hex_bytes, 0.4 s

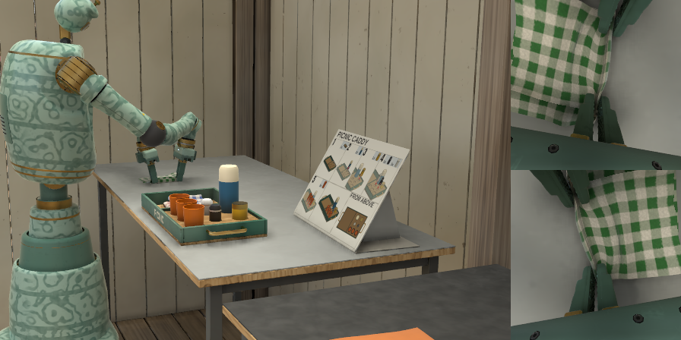R -288 541 2664, -20 98 -8, -39 0 92, 6. L -377 539 2624, 19 98 8, 38 0 -93, 8. Base. Camera 556, 0 19 98, 100 0 0

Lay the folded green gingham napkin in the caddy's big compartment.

8088278007FF7E47FAFE48057D67FF800800800EEC800800800
